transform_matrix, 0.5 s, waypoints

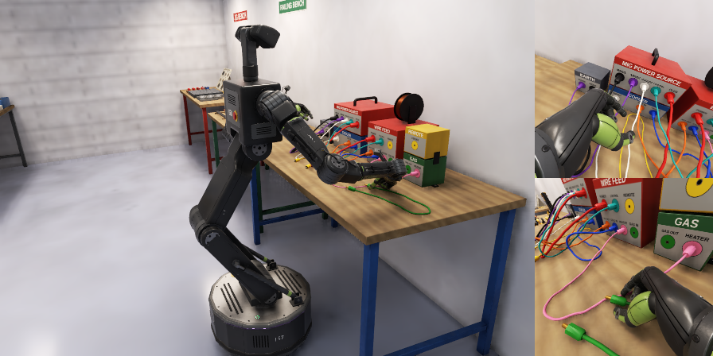R 475 -245 816, -33 59 -74, 88 48 -1, 14, tips 15 27 124, 16 67 125, 6 43 75, -10 40 66, -21 39 60. L 462 352 1017, 42 -66 -62, -85 -53 -1, 19, tips 15 -23 124, 15 -70 126, 6 -43 74, -10 -40 66, -21 -39 60. Base. Camera -497 -1579 1457, 32 88 -34, 93 -36 -5
right matrix: -0.347 0.878 -0.330 0.475 0.651 0.479 0.589 -0.245 0.675 -0.011 -0.738 0.816; gripper: 0.014; thumb: 0.015 0.027 0.124; index: 0.016 0.067 0.125; middle: 0.006 0.043 0.075; ring: -0.010 0.040 0.066; little: -0.021 0.039 0.060
left matrix: 0.330 -0.845 0.420 0.462 -0.530 -0.534 -0.658 0.352 0.781 -0.006 -0.624 1.017; gripper: 0.019; thumb: 0.015 -0.023 0.124; index: 0.015 -0.070 0.126; middle: 0.006 -0.043 0.074; ring: -0.010 -0.040 0.066; little: -0.021 -0.039 0.060
base: 0.000 0.000 0.000

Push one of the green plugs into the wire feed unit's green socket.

right matrix: -0.353 0.874 -0.335 0.475 0.648 0.486 0.586 -0.244 0.675 -0.010 -0.738 0.815; gripper: 0.003; thumb: 0.015 0.034 0.124; index: 0.016 0.058 0.126; middle: 0.006 0.043 0.074; ring: -0.010 0.040 0.067
left matrix: 0.328 -0.845 0.421 0.461 -0.530 -0.534 -0.659 0.352 0.782 -0.007 -0.623 1.017; gripper: 0.018; thumb: 0.015 -0.024 0.124; middle: 0.006 -0.043 0.073; ring: -0.010 -0.040 0.065; little: -0.021 -0.039 0.059
base: 0.000 0.001 0.000
